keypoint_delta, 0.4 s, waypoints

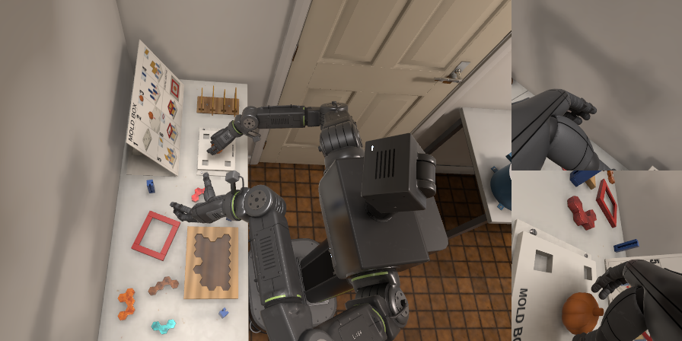R 32 1379 713, -30 92 26, -67 -1 -74, 53, tips 12 6 104, 20 72 105, 5 71 105, -8 34 50, -18 34 44. L -35 864 327, -46 52 72, 68 -31 66, 81, tips 13 10 103, 18 -89 104, 3 -90 105, -11 -90 102, -24 -88 86. Base. Camera 1432, 12 91 41, 99 -13 0

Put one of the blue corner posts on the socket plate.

R502429455484500498497499477t500500500i500500500m500501500r500500503l501499505 L500500500500500500500500500 B500500500
